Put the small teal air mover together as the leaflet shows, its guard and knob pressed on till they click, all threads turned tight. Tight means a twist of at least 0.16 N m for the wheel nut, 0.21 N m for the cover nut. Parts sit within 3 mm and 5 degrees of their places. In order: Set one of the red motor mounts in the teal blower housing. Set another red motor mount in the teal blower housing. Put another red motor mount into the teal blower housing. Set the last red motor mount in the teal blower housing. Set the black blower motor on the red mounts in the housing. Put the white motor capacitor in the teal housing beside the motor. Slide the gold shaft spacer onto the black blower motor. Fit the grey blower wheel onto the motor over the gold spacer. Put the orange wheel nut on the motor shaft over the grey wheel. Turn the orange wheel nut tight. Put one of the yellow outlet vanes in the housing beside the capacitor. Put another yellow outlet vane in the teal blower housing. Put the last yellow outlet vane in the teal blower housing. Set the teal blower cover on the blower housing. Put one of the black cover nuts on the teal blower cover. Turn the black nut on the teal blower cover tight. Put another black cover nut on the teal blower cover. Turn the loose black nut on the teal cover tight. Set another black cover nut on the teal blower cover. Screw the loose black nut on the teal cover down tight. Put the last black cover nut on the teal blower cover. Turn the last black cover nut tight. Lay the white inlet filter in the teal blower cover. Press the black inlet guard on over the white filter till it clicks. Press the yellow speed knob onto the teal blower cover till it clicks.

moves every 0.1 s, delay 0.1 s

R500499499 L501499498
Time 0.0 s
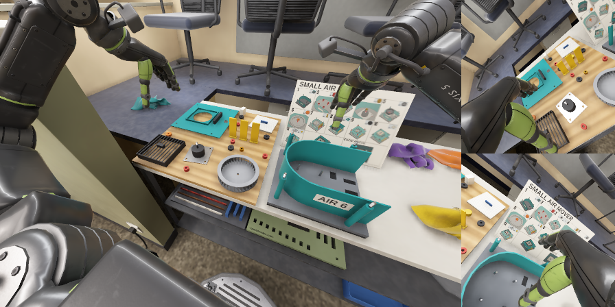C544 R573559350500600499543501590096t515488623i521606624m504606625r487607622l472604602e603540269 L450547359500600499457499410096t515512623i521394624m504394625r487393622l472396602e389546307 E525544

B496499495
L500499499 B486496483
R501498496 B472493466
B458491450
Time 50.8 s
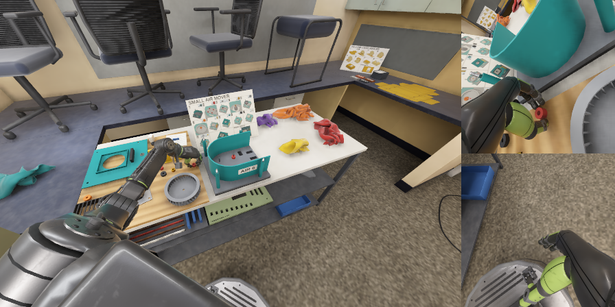C544 R570732229443569544582553521096t515488623i521606624m504606625r487607622l472604602e552622172 L448658393491598515414500448023t515472624i524434626m506435625r490460566l478461559e417610303 E525544

Lt500496500m500505500
Lt500496500m500505500
Lt500497499i499505499m500501499
Lt500493498i499507498m500503498r500500497l501500498
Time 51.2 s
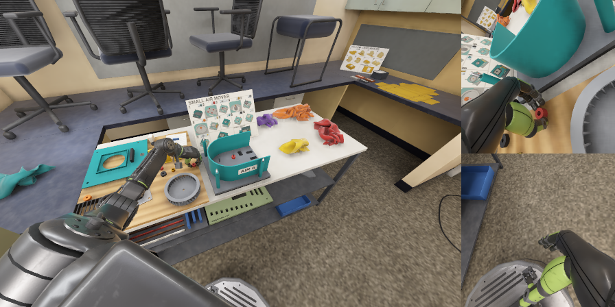C544 R570732229443569544582553521096t515488623i521606624m504606625r487607622l472604602e552622172 L448658393491598515414500448019t515471625i524435626m506438626r490460566l478461559e417610303 E525544

Lt501489497i499509498m500505497
Lt500490497r500500497l501499497
L500495500m500507497r500500497
L500486500t499490497m500508497r500500497l500500498
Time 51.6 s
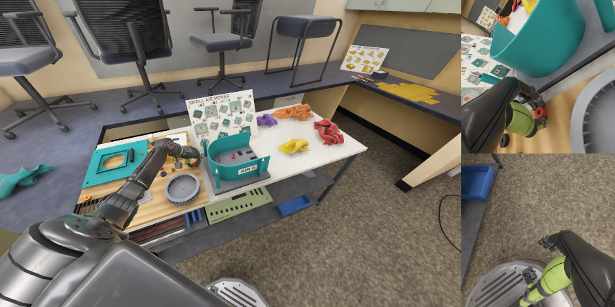C544 R570732229443569544582553521096t515488623i521606624m504606625r487607622l472604602e552622172 L448658393491598515414500448014t516468624i524441625m506437625r490460563l479460556e416610303 E525544

L501473500r500500497l500500498
L501462500r500500497l500500498
L502454500
L504450500r500499497l500499498
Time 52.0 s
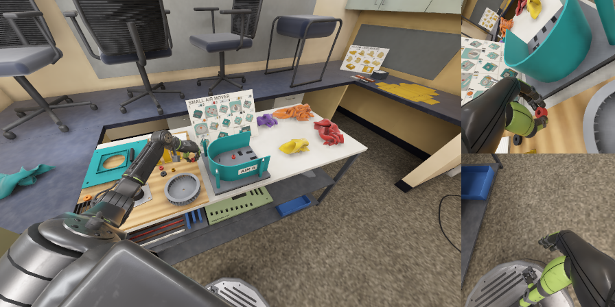C544 R570732229443569544582553521096t515488623i521606624m504606625r487607622l472604602e552622172 L448648393491598515414500448014t516468624i524441625m506438625r490460560l479460554e414608304 E525544

L511451502500498499500
L522456505500495499500e510492515
L534468507500491500500r499499499l500499498
L544480509500487500500
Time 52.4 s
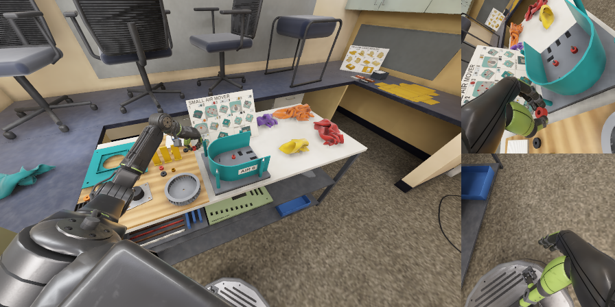C544 R570732229443570544582553521096t515488623i521606624m504606625r487607622l472604602e552622172 L453629394491598515416501445014t516468624i524441625m506438625r490459557l478459552e414603309 E525544

L549491510500485500500
L550500510500484500500r500499499
L545512509500486500500
L536526507501490500500
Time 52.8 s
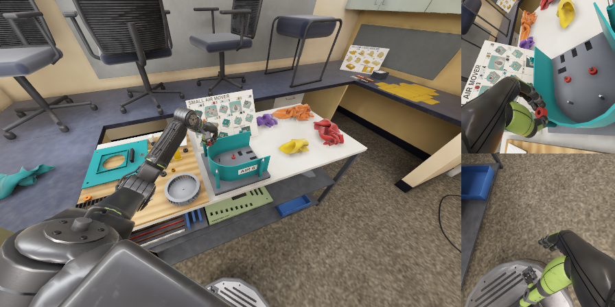C544 R570732229443569544582553521096t515488623i521606624m504606625r487607622l472604602e552623172 L474625399488599512432500427014t516468624i524441625m506438625r490458556l478458551e427604316 E525544

L523537504501495500500
L510543501
L503540500
L500531499
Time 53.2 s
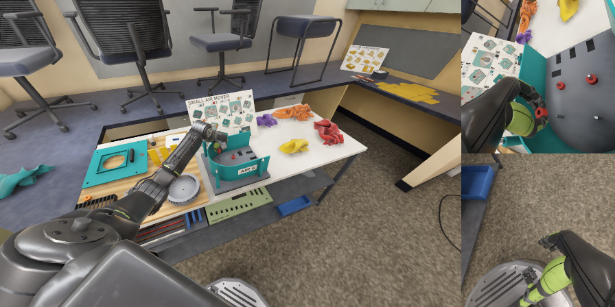C544 R569732229443569544582553521096t515488623i521606624m504606625r487607622l472604602e552623172 L482641401486598511437500422014t516468624i524441625m506438625r490458556l478458551e436608315 E525544

L500519499
L500507499
L500501499
hold
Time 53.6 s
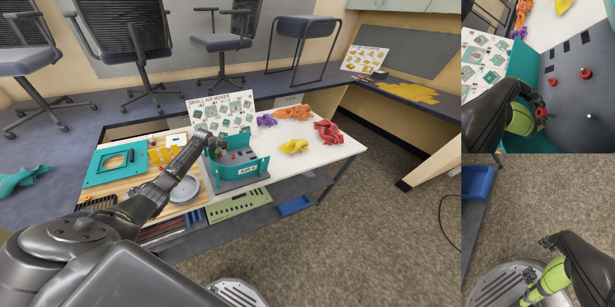C544 R569732229443569544582553521096t515488623i521606624m504606625r487607622l472604602e552623172 L482648401487598511437500422014t516468624i524441625m506438625r490458556l478458551e437611313 E525544

hold
hold
hold
L499499500
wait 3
L500500499
L500501498
L500503498
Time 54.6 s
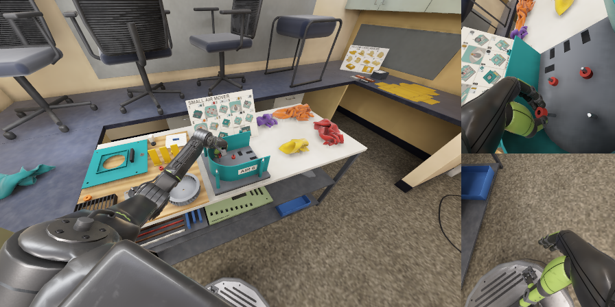C544 R569732229443569544582553521096t515488623i521606624m504606625r487607622l472604602e552623172 L482649401487598511437500422014t516468624i524441625m506438625r490458556l478458551e437611313 E525544

L500504498
L501505499
L501505500
L500504500
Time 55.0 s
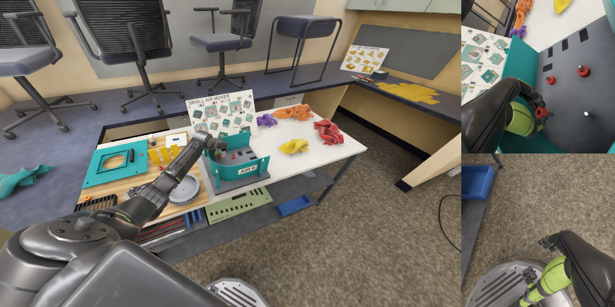C544 R570732229443569544582553521096t515488623i521606624m504606625r487607622l472604602e552623172 L482651400487598511437500422014t516468624i524441625m506438625r490458556l478458551e437612312 E525544

L500504499t498491497r500499500
L500505499
L500505500
L500505500
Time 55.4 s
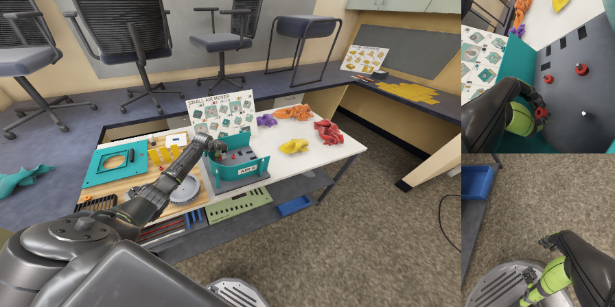C544 R569732229443569544582553521096t515488623i521606624m504606625r487607622l472604602e552623172 L482653400487598511437500422014t515468624i524441625m506438625r490457556l478458551e437612312 E525544

L501505499
L501505499
L500504499
L500505499
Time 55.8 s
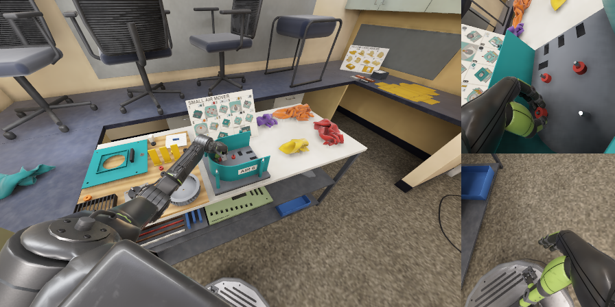C544 R569732229443569544582553521096t515488623i521606624m504606625r487607622l472604602e552623172 L482656400487598511437500422014t515469624i523441625m506438625r490457556l478458551e438612311 E525544

L500505500
L500505500
L500503500
L500502499
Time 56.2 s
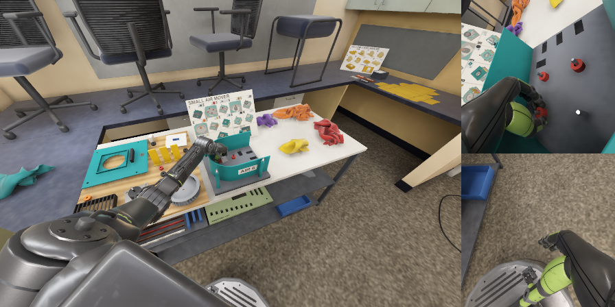C544 R569732229443569544582553521096t515488623i521606624m504606625r487607622l472604602e552623172 L482658401487598511437500422014t515469624i523441625m506438625r490457556l478458551e438613311 E525544

Lt500490498
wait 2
Lt500495499i500501500m500504499
Lt500500499i500501500m500501500
Lt500502500i500498500m500498500
